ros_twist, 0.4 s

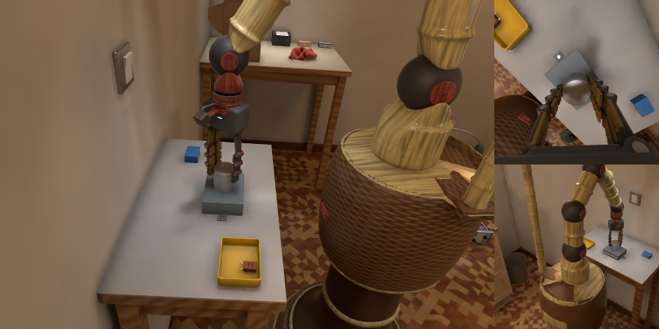R 481 -9 93, 1 1 -100, 75 -66 0, 53. Camera 526 682 566, -12 -83 -55, -99 10 6

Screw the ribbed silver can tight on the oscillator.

twist: {linear: {x: -0.002, y: -0.002, z: 0.001}, angular: {x: 0.01, y: 0.00, z: -0.01}}
gripper: {position: 0.067}
